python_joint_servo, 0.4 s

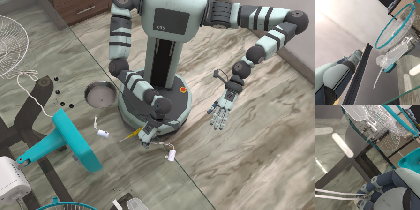R joints 48 0 127 75 -6 97 -101, 590 -10 15, 6 9 -99, 79 -61 -1, 0, tips 13 41 101, 21 51 106, 4 34 98, -8 36 47. L joints 149 66 32 129 28 22 -59, 512 235 202, 38 -9 -92, -87 30 -39, 25, tips 47 -87 62, 22 -120 81, 4 -129 86, -15 -122 82. Torso joints 637. Camera 1059 -27 1133, -51 3 -86, -13 99 11
right.servo_j([0.832, 0.008, 2.219, 1.318, -0.104, 1.700, -1.762])
right.gripper.move(0.000)
right.move_thumb(0.013, 0.041, 0.101)
right.move_index(0.021, 0.051, 0.106)
right.move_middle(0.004, 0.034, 0.098)
right.move_ring(-0.008, 0.036, 0.047)
left.servo_j([2.598, 1.146, 0.559, 2.258, 0.480, 0.387, -1.029])
left.gripper.move(0.025)
left.move_thumb(0.047, -0.087, 0.062)
left.move_index(0.022, -0.120, 0.081)
left.move_middle(0.004, -0.129, 0.086)
left.move_ring(-0.015, -0.122, 0.082)
torso.move(0.637)

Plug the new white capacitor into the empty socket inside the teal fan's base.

right.servo_j([0.873, -0.017, 2.222, 1.236, -0.123, 1.712, -1.730])
right.move_thumb(0.014, 0.046, 0.099)
right.move_index(0.017, 0.032, 0.098)
right.move_middle(0.004, 0.038, 0.101)
right.move_ring(-0.008, 0.037, 0.045)
left.gripper.move(0.024)
left.move_thumb(0.047, -0.087, 0.063)
left.move_middle(0.004, -0.128, 0.086)
left.move_ring(-0.015, -0.121, 0.082)
